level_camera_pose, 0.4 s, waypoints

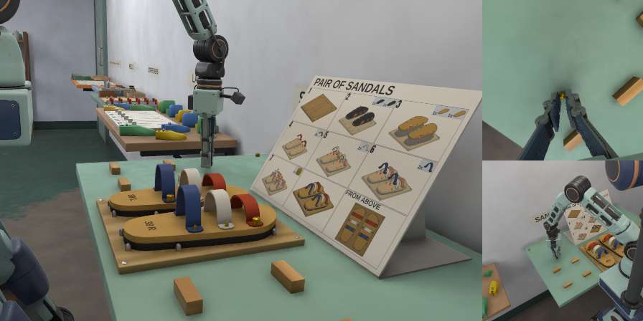R -76 255 1056, 0 100 0, -14 0 -99, 11. Base. Camera 283, 1 23 97, 100 -5 0
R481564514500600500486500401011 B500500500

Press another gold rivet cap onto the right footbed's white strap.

R484547478500600500450500414000
